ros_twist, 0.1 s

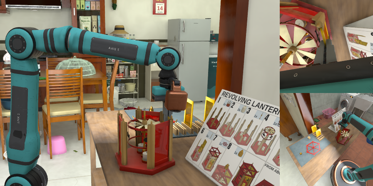R 578 -290 164, 0 0 -100, 99 -12 0, 3. Camera 124 -1265 491, 33 92 -21, 94 -33 1

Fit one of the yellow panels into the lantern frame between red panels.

twist: {linear: {x: 0.000, y: 0.000, z: 0.000}, angular: {x: 0.00, y: 0.00, z: 0.00}}
gripper: {position: 0.000}
